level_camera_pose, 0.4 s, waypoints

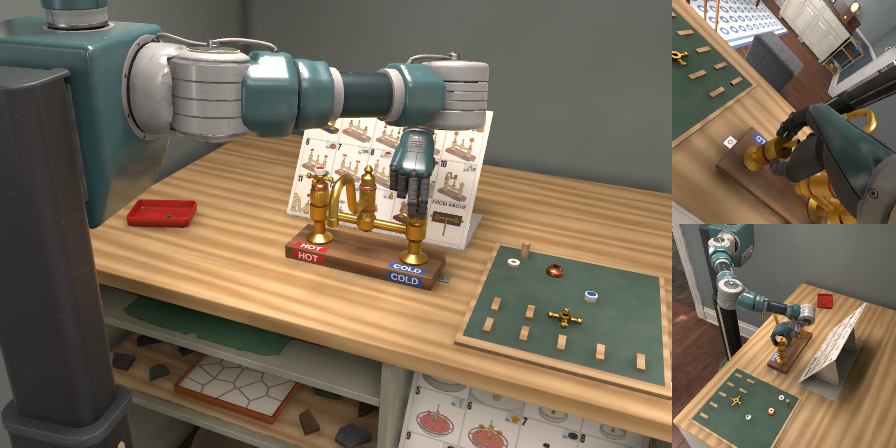R 164 508 1094, 0 100 -1, -22 -1 -98, 34, tips 15 21 125, 24 69 125, 7 70 125, -10 40 66, -21 39 59. Base. Camera 1512, 1 45 89, 100 -2 0
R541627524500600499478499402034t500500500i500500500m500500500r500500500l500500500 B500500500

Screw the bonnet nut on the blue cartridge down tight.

R541627524500600499444499417016t501520495i499492499m500491497r500501495l501501495
